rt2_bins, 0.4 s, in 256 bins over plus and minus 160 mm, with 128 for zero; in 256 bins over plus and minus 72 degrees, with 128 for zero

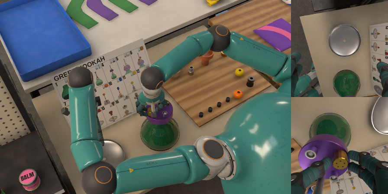R 414 183 210, 20 -11 -97, 51 86 1, 27, tips 0 -23 146, 12 22 147, -12 22 147. L 453 404 274, 1 0 -100, 93 -36 1, 126, tips 0 75 145, 12 -74 147, -12 -74 147. Base. Camera -228 661 1231, 53 -37 -76, -63 -78 -5

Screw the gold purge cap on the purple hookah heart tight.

0 128 128 128 128 128 130 213 128 131 128 128 124 128 128 123 128 128 128 128 128 128 128 0 128 128 128 128 128 128 128 128 128 128 128 128
